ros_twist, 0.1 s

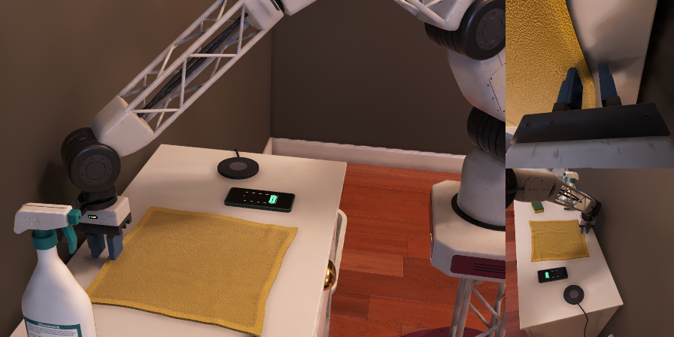R 808 602 24, -5 0 -100, 100 -4 -5, 26. Camera 327 1527 729, 19 -86 -47, -98 -21 0

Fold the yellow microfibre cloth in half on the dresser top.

twist: {linear: {x: 0.000, y: 0.003, z: -0.037}, angular: {x: 0.00, y: 0.00, z: 0.00}}
gripper: {position: 0.026}
